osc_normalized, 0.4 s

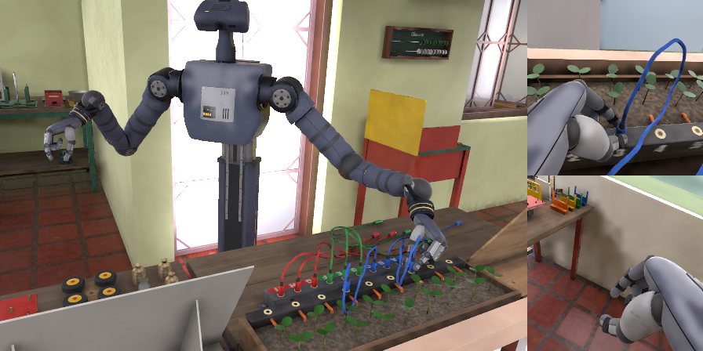R 418 -415 214, 36 16 -92, 74 -65 17, 15, tips 15 25 124, 15 68 126, 6 43 74, -10 40 66, -21 39 59. L 473 670 92, 57 -37 -73, -60 -80 -6, 2, tips 14 -34 125, 17 -55 126, 7 -45 62, -10 -43 56, -22 -42 51. Base. Camera 1451 557 611, -91 -26 -32, -29 96 4

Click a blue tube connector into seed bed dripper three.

[0.000, 0.000, 0.000, 0.000, 0.000, 0.000, 0.69, 0.000, 0.000, 0.000, 0.000, 0.000, 0.000, 0.000, 0.000, 0.000, 0.000, 0.000, 0.000, 0.000, 0.000, 0.000, 0.002, 0.001, -0.013, 0.008, -0.009, 0.002, 0.99, 0.000, 0.000, 0.000, 0.000, 0.000, 0.000, 0.000, 0.000, 0.000, 0.000, 0.000, 0.000, 0.000, 0.000, 0.000, 0.000, 0.000, 0.000]
